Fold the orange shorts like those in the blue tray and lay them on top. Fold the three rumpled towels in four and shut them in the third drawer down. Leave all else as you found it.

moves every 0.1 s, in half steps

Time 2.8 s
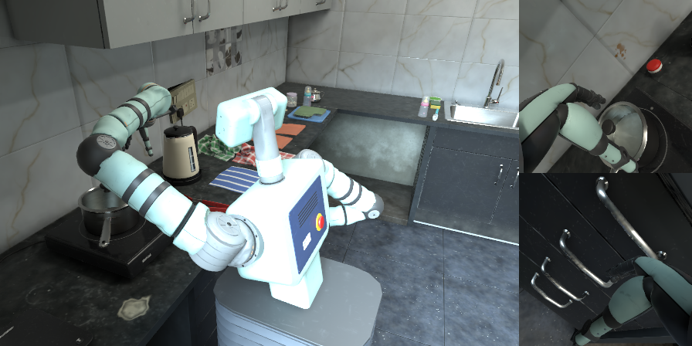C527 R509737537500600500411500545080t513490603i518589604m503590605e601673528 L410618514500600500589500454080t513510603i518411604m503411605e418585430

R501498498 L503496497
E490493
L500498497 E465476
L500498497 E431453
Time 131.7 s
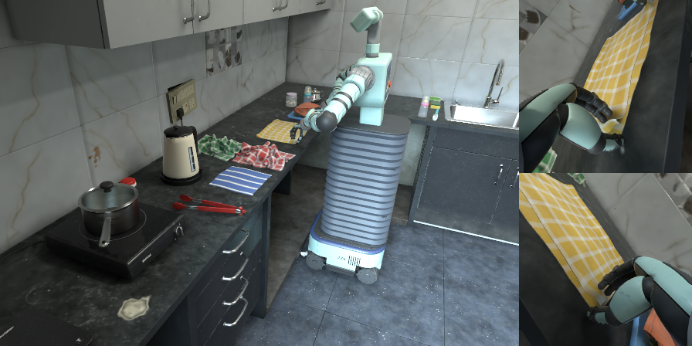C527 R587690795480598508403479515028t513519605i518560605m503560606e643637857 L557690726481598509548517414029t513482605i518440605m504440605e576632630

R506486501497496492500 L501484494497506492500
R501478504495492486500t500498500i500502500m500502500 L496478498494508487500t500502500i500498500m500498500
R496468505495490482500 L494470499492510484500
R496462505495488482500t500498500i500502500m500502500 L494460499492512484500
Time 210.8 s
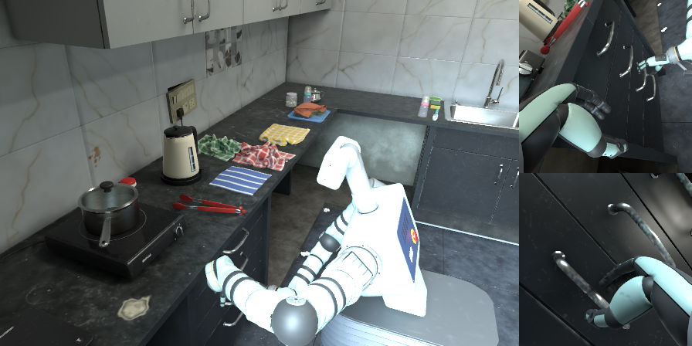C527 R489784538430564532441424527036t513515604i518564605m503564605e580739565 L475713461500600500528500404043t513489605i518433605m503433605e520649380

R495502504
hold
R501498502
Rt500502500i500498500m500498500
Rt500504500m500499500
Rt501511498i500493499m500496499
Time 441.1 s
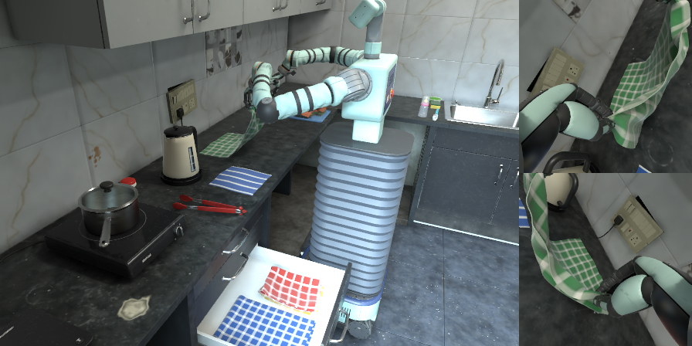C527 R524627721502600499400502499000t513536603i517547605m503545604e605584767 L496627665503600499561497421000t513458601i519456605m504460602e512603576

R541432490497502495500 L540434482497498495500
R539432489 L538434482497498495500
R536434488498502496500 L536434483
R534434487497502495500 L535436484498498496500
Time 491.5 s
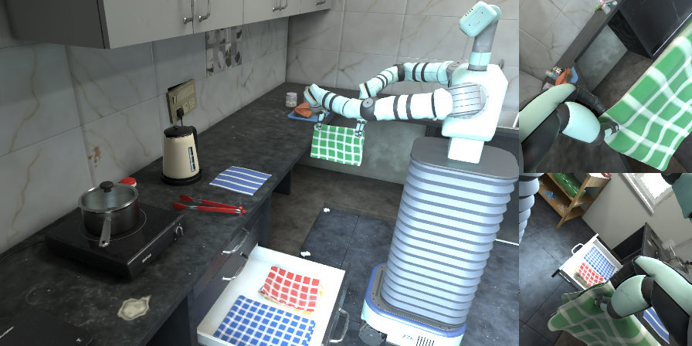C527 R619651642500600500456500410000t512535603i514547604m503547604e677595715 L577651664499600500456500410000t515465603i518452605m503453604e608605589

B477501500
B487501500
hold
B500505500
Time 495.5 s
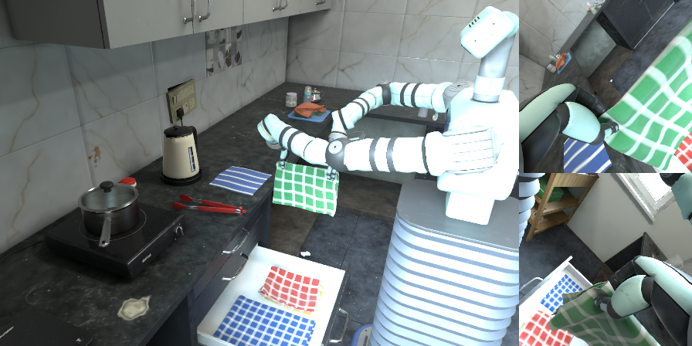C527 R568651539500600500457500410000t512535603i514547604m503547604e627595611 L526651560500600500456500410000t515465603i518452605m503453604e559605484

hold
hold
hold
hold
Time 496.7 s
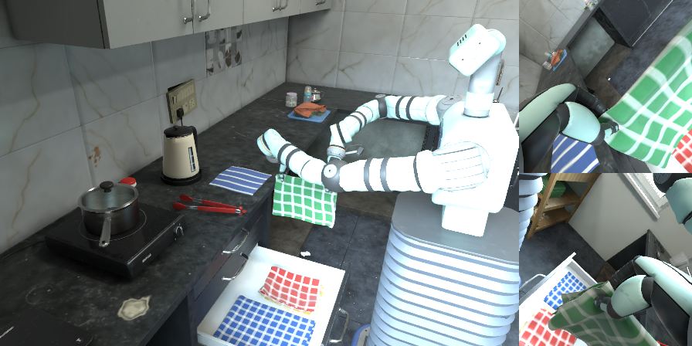C527 R568665539500600500457500410000t512535603i514547604m503547604e626608612 L526665560500600500456500410000t515465603i518452605m503453604e558621482

R502536499e494544505 L503536497e491552500
R504534498e492542506 L503534497e490552498
R503536497e492542506 L503534497e490550498
R501534497e492542506 L503534497499500498500e488548499
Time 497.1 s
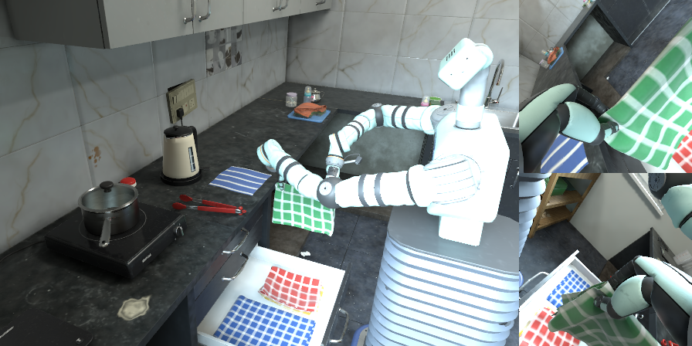C527 R568673539501600499457500410000t512535603i514547604m503547604e625618614 L526674560500600500456500410000t515465603i518452605m503453604e556634481

R501534497e490544507 L501536497e488550499
R501538497e490548507 L501538497e488556499
R502538499e490546507 L501536497e488556497
R502538499e490546507 L501538497e488554497
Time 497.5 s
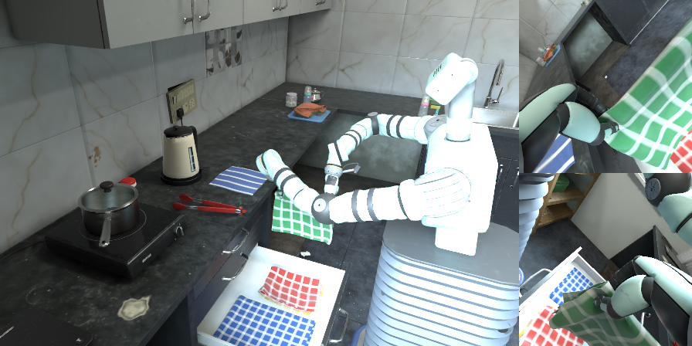C527 R568683539501600499457500410000t512535603i514547604m503547604e623628616 L526683560501600499457500410000t515465603i518452605m503453604e553646480

R501538497e488546508 L504538498e486554498
R501538497e488548508 L504538498e486556498
R501538497e488548508 L501538497e486556498
R502536499e486546508 L501536497e483554497
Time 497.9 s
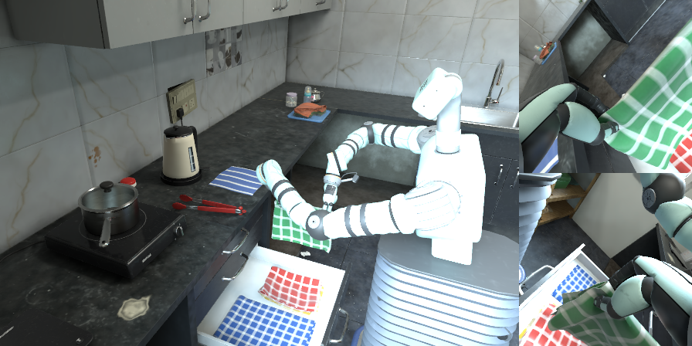C527 R568692539501600499457500410000t512535603i514547604m503547604e621638618 L526693560501600499457500410000t515465603i518452605m503453604e550659479

R502538499e486546508 L501538497e483554497
R503540497e486550508 L501540497e483554497
R501536497e486548508 L501536497e483552497
R502536499e486546508 L502536499e482552499
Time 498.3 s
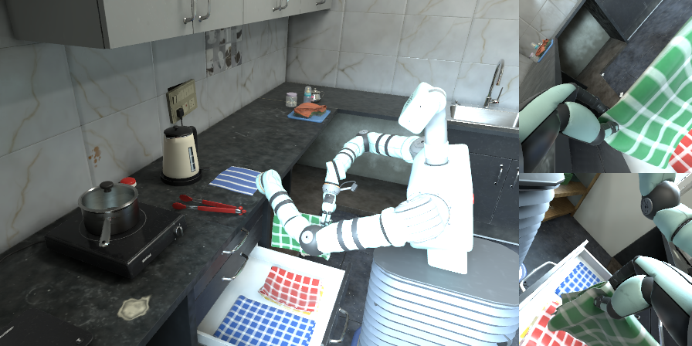C527 R568701539501600499457500410000t512535603i514547604m503547604e618649620 L526702560501600499457500410000t515465603i518452605m503453604e546672477

R502534499e484546509 L504534498e482552499
R501534497499500498500e484548509 L501534497e479552498
R503538497e482550508 L501538497e479552497
R501538497e483550510 L501536497e477552497
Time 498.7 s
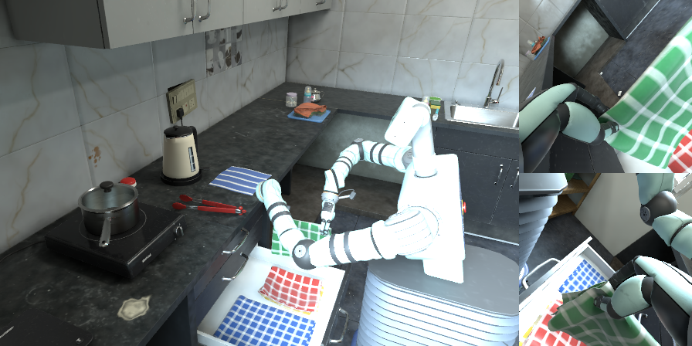C527 R568710539501600499457500410000t512535603i514547604m503547604e615659622 L526711560501600499457500410000t515465603i518452605m503453604e541684476

R502536499e483548510 L501534497e477552497
R502536499e483550510 L504536498e477552497
R503534497e480550509 L502534499e475550498
R503534497501500502500e480550509 L502532499e472548497
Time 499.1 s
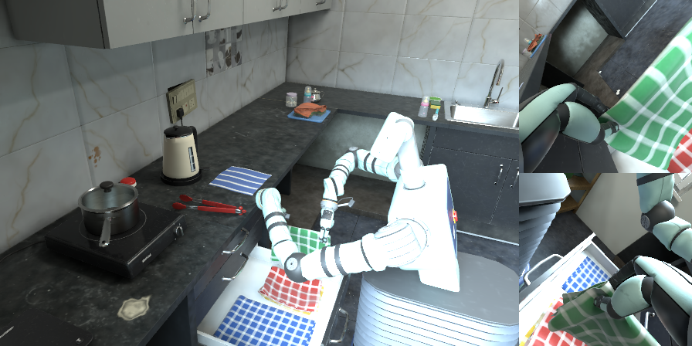C527 R568718539501600499457500410000t512535603i514547604m503547604e611670625 L526719560500600499457500410000t515465603i518452605m503453604e535696474

R502532499e480548509 L501530497e470546496
R502524499e476542511 L501524497e468540497
R501516497e479532507 L502514499501500502500e471528498
R503508497e488520503 L504506498e480512496
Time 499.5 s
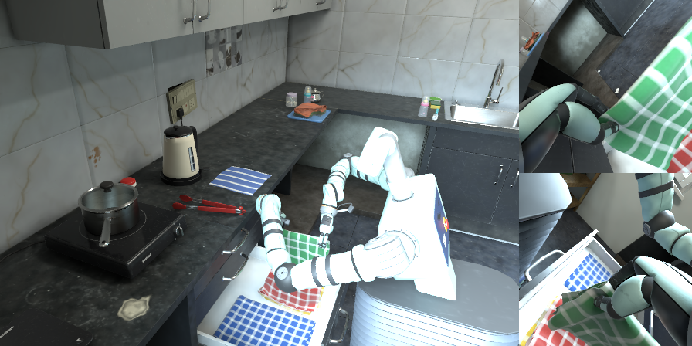C527 R568724539500600499457500410000t512535603i514547604m503547604e606679627 L526725560500600500457500410000t515465603i518452605m503453604e528705473

R504500498501500502500 L503496497e490498498
Le498496501
R503500497
hold
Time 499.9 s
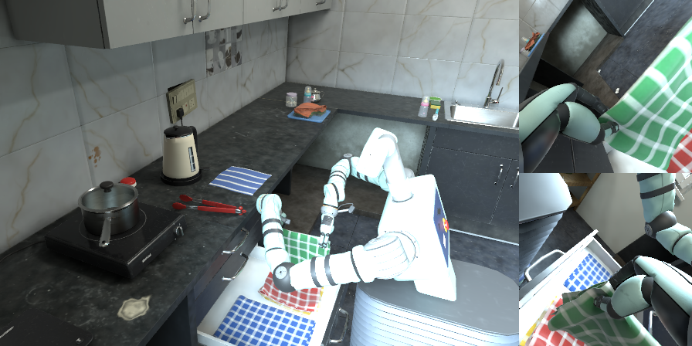C527 R568724539499600500457500410000t512535603i514547604m503547604e606679627 L526724559499600500457500410000t515465603i518452605m503453604e526704472

hold
hold
hold
hold
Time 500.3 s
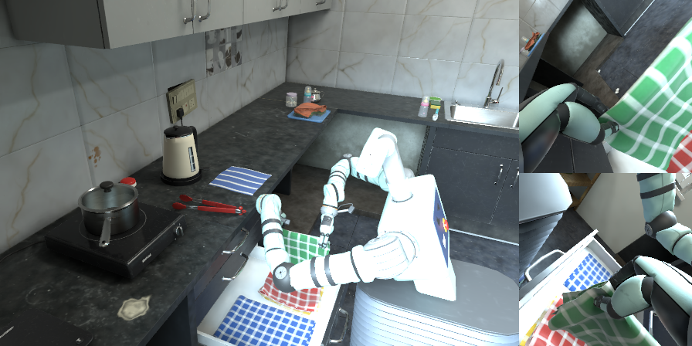C527 R568724539500600500457500410000t512535603i514547604m503547604e606680627 L526724560500600500457500410000t515465603i518452605m503453604e527704472

hold
hold
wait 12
R495502485 L495500485
R487506471 L486504469
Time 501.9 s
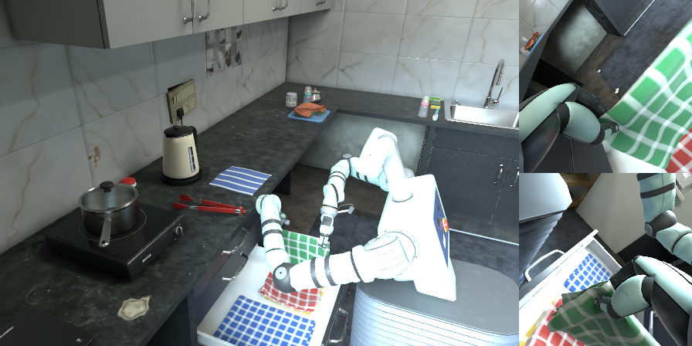C527 R568724538500600500457499410000t512535603i514547604m503547604e604680626 L525724558500600500457500410000t515465603i518452605m503453604e526704471

R482508460 L481506458
R479508453 L479508453
R477510449500500500500 L475510450
R476510447 L473510446
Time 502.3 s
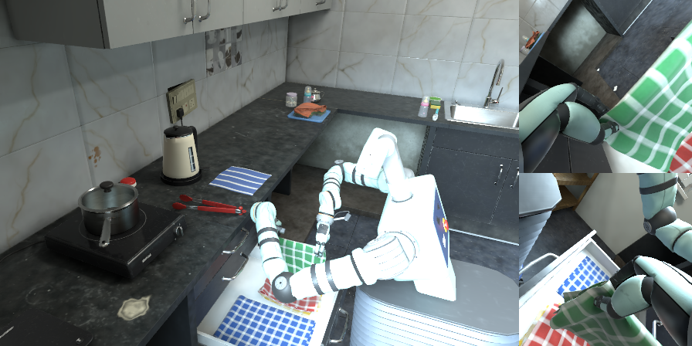C527 R562727528500600500457500410000t512535603i514547604m503547604e594684619 L520727549500600500457500410000t515465603i518452605m503453604e526706462

R476512447500498500500 L473510446500500500500
R477514449 L473512446
R478514451 L477514449
R479516454 L479514454
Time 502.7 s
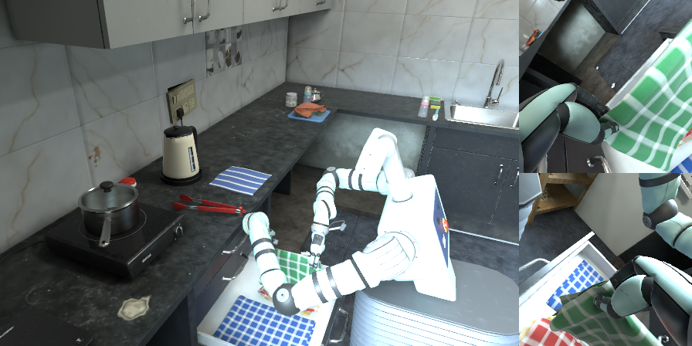C527 R556731517501600500458501409000t512535603i514547604m503547604e585688608 L514730537500600501457500410000t515465603i518452605m503453604e526707452

R480518456 L478516457
R479520459 L479520459
R480524461 L478522462e513514481
R482528464 L480524465
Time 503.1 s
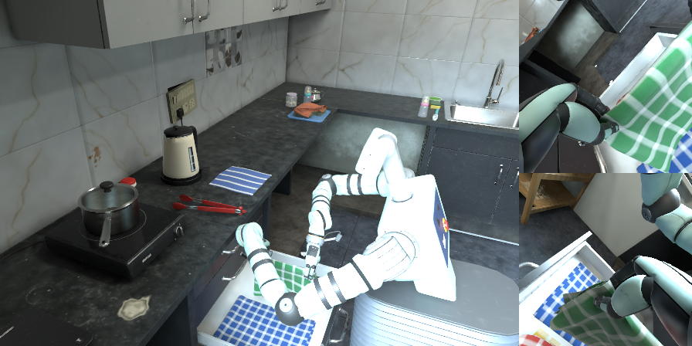C527 R551736507501600500458501409000t512535603i514547604m503547604e580692599 L508735528500600500457500410000t515465603i518452605m503453604e528709445

R486530474 L486526474
R490530483 L490528483
R496532495 L496528495
R502532505 L502530504
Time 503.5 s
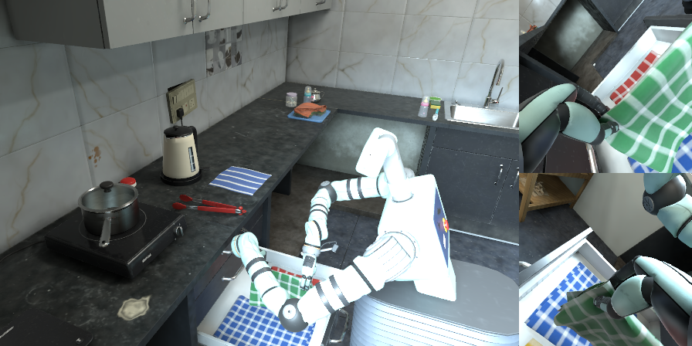C527 R548744503501600500458501409000t512535603i514547604m503547604e580697594 L506742524500600500457500410000t515465603i518452605m503453604e530712443

R507530510 L507528510
R508528514 L508524514
R510520517 L510518517
R513512523 L513512523
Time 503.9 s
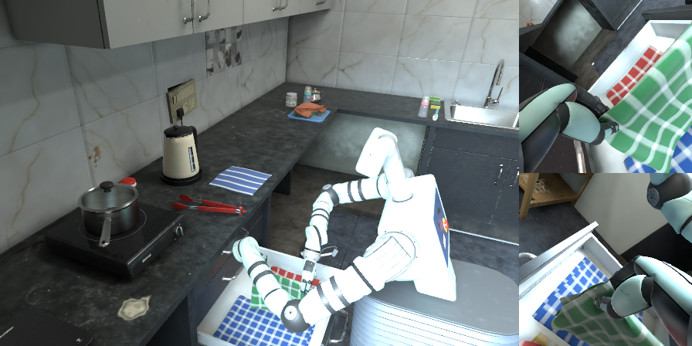C527 R550750506500600500458500409000t512535603i514547604m503547604e583702596 L507748526500600500457500410000t515465603i518452605m503453604e532715445

R516508530 L516508530
R518508536 L518506536
R520508539 L520504539
R520508539 L520506539
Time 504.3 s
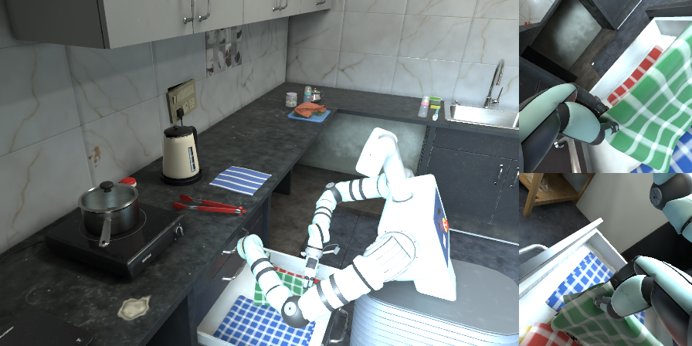C527 R553753514500600500457500410000t512535603i514547604m503547604e588703603 L510751534500600500457500410000t515465603i518452605m503453604e533717451

R520512539 L520510539
R520516539 L520512539
R521516541 L521516541
R523518540 L521518541
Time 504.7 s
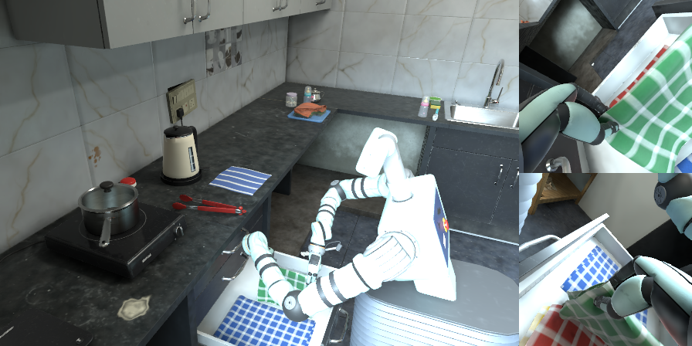C527 R557756523500600500458500409000t512535603i514547604m503547604e595703611 L515754543500600500457500410000t515465603i518452605m503453604e534718458

R522520538 L523518540
R520524539 L520520539
R519526537 L519524537
R518528536 L518526536
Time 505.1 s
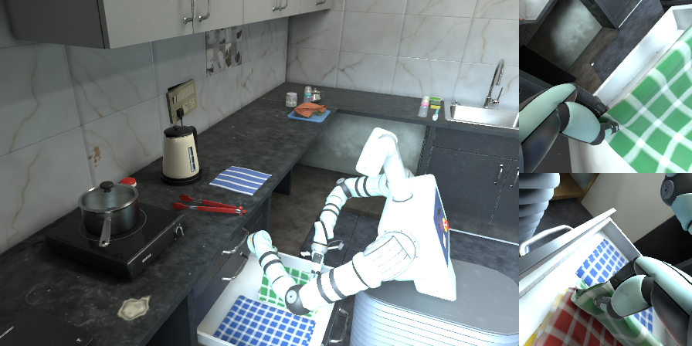C527 R562762532500600500458500409000t512535603i514547604m503547604e604704617 L519760552500600500457500410000t515465603i518452605m503453604e537720466

R518532536502500499500 L518530534
R516534535 L518532534
R516532530 L516528530
R513528525 L513524525
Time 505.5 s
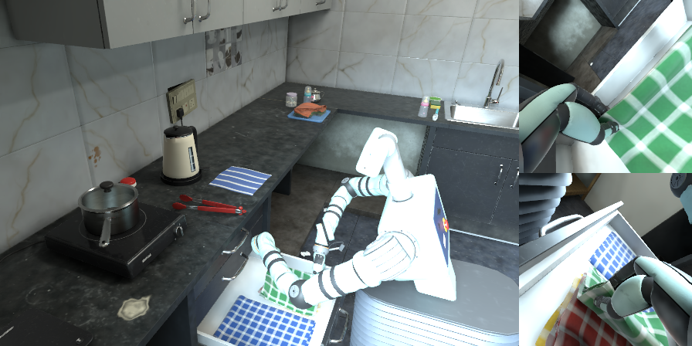C527 R566770539501600500458501409000t512535603i514547604m503547604e610705620 L523768560500600500457500410000t515465603i518452605m503453604e540722474

R509522520 L511522519
R508520518 L510520517
R509518516 L509518516
R508516514 L508514514
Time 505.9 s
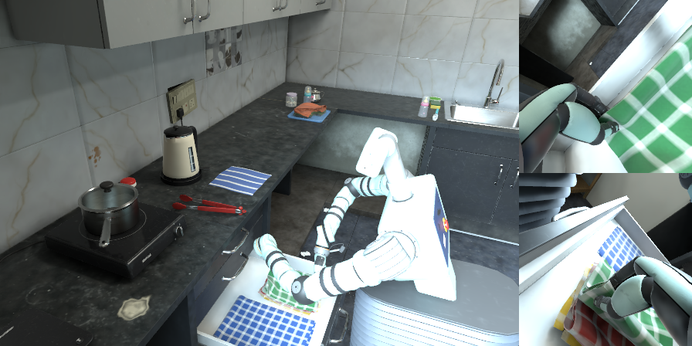C527 R567775544501600500458501409000t512535603i514547604m503547604e614706622 L525773564500600500457500410000t515465603i518452605m503453604e543722478

R508514512 L508512512
R507514510 L504512509
R505510506 L505510506
R504506505 L504506505
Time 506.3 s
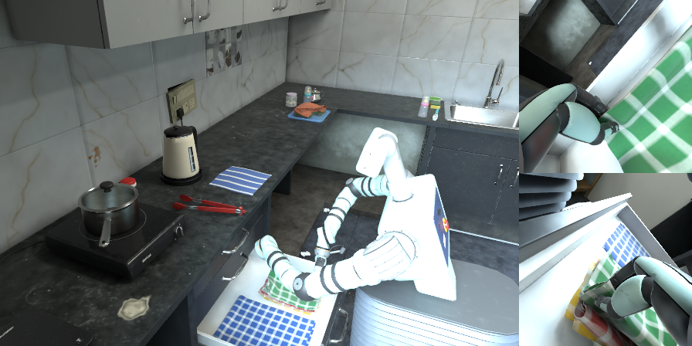C527 R569779546501600500458501409000t512535603i514547604m503547604e616706622 L526777567500600500457500410000t515465603i518452605m503453604e545722482

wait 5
R501496497
hold
R501496497
hold
hold
hold
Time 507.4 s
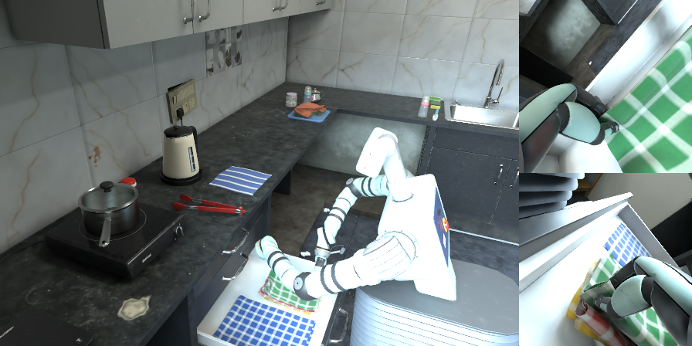C527 R569779547501600500458501409000t512535603i514547604m503547604e616706622 L526777567500600500457500410000t515465603i518452605m503453604e545722482

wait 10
Rt504522489i503485493m501494497 Lt501476488
R503498501t503518492i503487495m501495498 L503496501t500485493i499512495m501504498
R503498503t502513495i501490497m501497499 Lt498499499i500503499m501499500
R503496503t499501499i498498499m500501500 L503494503t498507502i500497501m501496501
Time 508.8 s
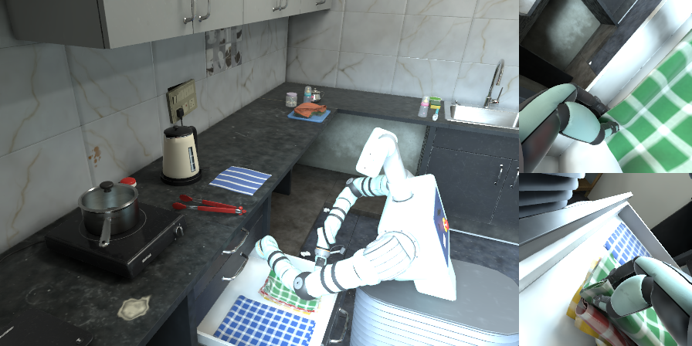C527 R569780547501600500458501409000t515535603i518547605m504548604e616706622 L526777567500600500457500410000t515465603i517452605m503453604e545722482

R503496503t498492501i499505500m500505501 L503494503t497510502i500494501m500494501
R503496503i500504500m500504501 L503496503i500495501
R503498503t499488501i501509501m500507501 L504496505t499508500i500494500m500494500
R503498503t499494501i501504501m500503501 L504496505t500502500i500499500m500499500
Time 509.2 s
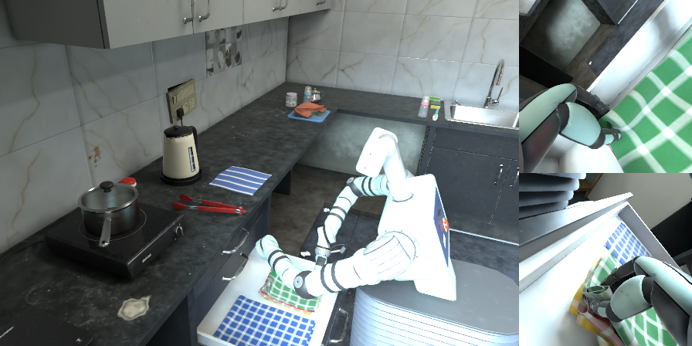C527 R569779548501600500458501409013t513527604i517552605m504552605e617706623 L527777568500600500457500410016t512475605i518447606m503446605e545722483

R504496505t500494500i500506500m500506500 L504496505t500505500i500495500m500496500
R504496505t500498500i500502500m500503500 L504496505t500502500i500498500m500498500
R505496506t500497500i500503500m500503500 L504494505t500503500i500497500m500496500
R506496508m500502500 L505494506m500499500
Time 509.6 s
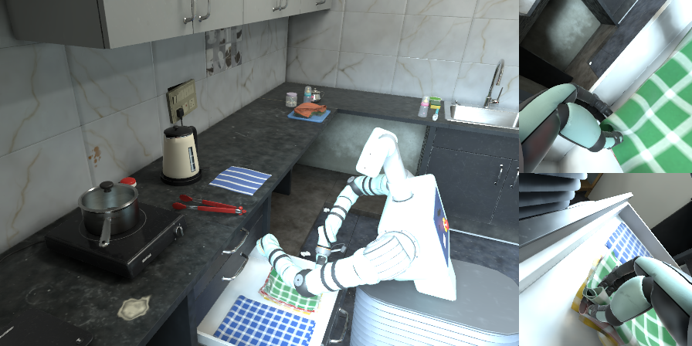C527 R570779550501600500458501409023t513522604i518557605m504557605e618705624 L527777570500600500457500410022t512478605i518443606m504443605e545721485

R507496510 L507494510t500502500i500498500m500498500
R507494510 L509492511
R508492512 L509492511
R508490512 L507490510
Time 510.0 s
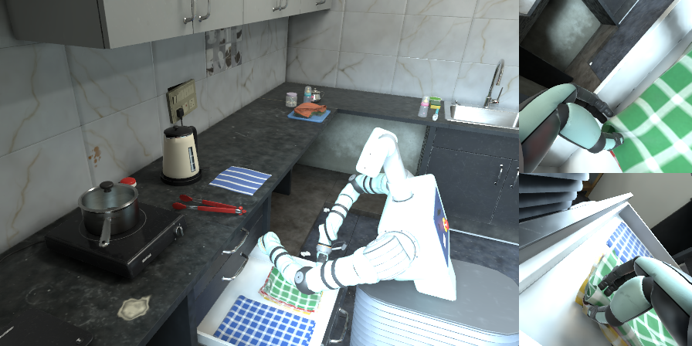C527 R572779552500600500457501409025t512520604i518558605m504559605e620703626 L529776573500600500457500410026t512480605i518441606m503441605e546720487

R508486512 L508486512
R508482512500500500500 L508480514
R507478510 L508476512
R507472510 L506470508t500501500i500499500m500499500
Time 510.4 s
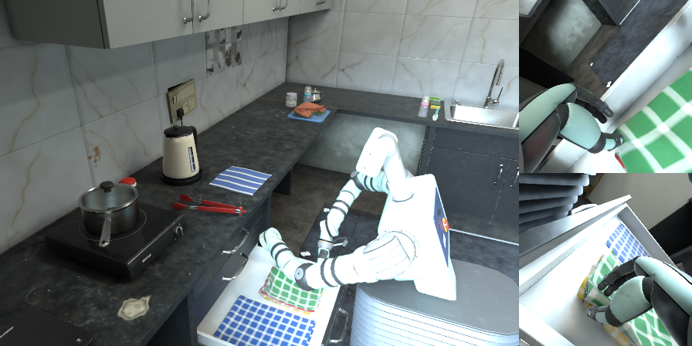C527 R573775555500600500457500409025t512520604i518558605m504559605e622699628 L530773576500600500457500410026t512480605i518441606m503441605e546719490

R506462508 L505460502
R504452505 L504454494t500502500i500498500m500498500
R503450503 L505450491
R503454501 L506450489502498499500t501502500
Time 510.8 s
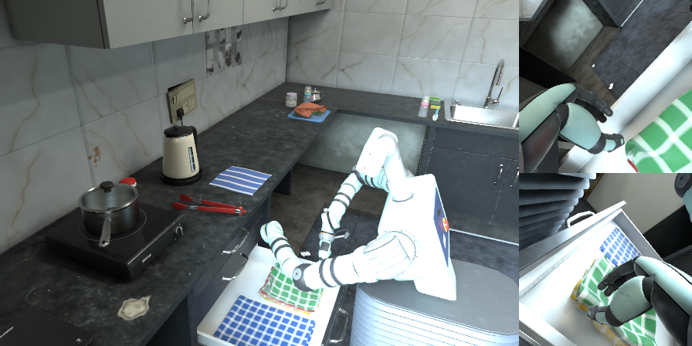C527 R574766557500600500457500409025t512520604i518558605m504559605e623693631 L531764576499600500457500410029t512481605i518440606m503439605e544718487

R503464503 L506454480501492497500m500499500
R506474504 L507458466499486498500i500499500
R508478503 L505460447500484500500t500501500
R508480503 L502462431500482500500m500499500e492522433
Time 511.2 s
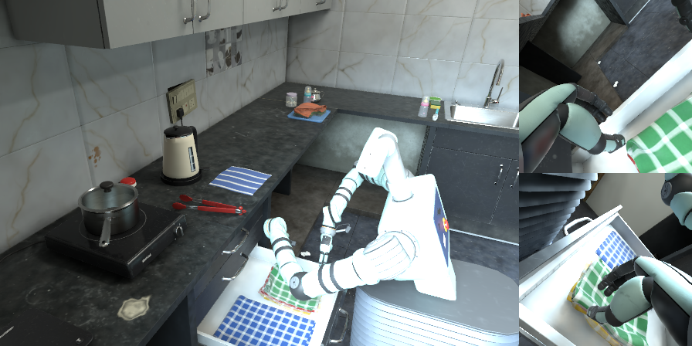C527 R575760558500600500457500409025t512520604i518558605m504559605e625688633 L532755569500600501465501406031t513483605i518439606m503439605e540720477

R511482504 L502464418499482498500
R511482504500502500500 L502464407499484498500t500501500i500499500
R511484504 L499464402499484498500
R512486503 L499468397499484498500
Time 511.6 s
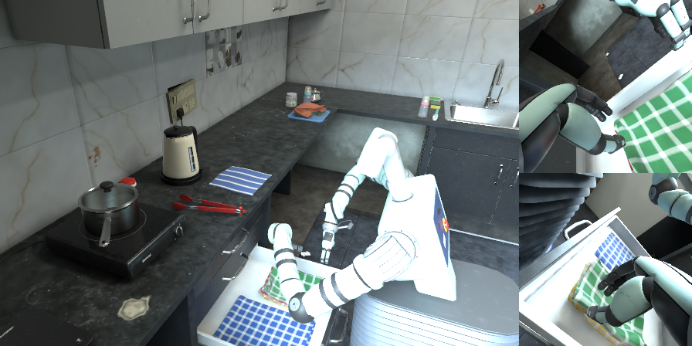C527 R577757559500600500457500410025t512520604i518558605m504559605e627685634 L532748552500600501477501403033t513483605i518438606m503438605e539723458

R512486503 L498470398499484498500
R510488502 L498472400497482499500t500501500m500499500e507492409
R510490502 L498476409497482499500e511492418
R510490502 L499478419499484498500i500499500e513488426
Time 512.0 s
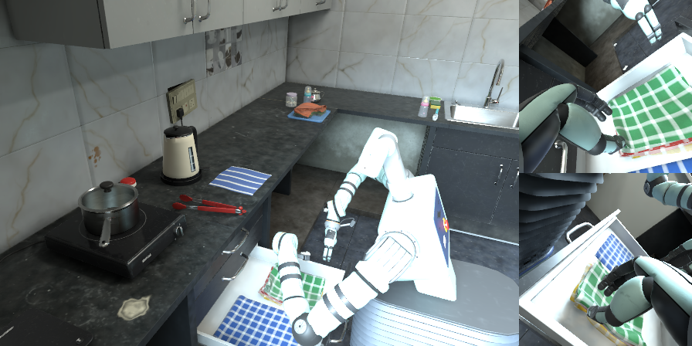C527 R579755560500600500457500410025t512520604i518558605m504559605e629683635 L531741527499600501492501400034t513484605i518437606m503437605e540722437

R507492501498500501500 L499482435499484498500
R504492500 L498486452499484498500
L500490476
hold
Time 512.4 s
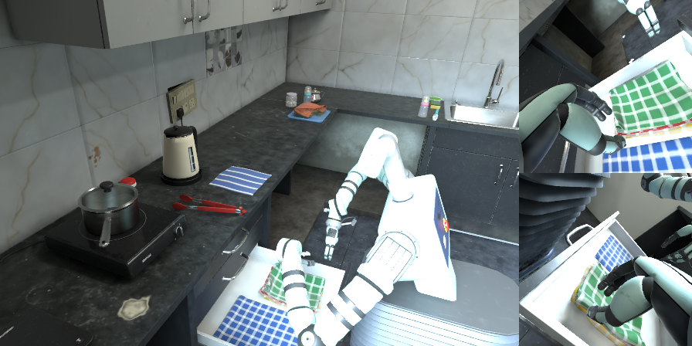C527 R580753561500600499457499410025t512520604i518558605m504559605e631682635 L531738517500600501502501400035t513484605i518437606m503437605e542720426

R503498501 L501498497
hold
L501498502t500502500i500498500m500498500
L497504517498506501500t500505500i500496500m500495500
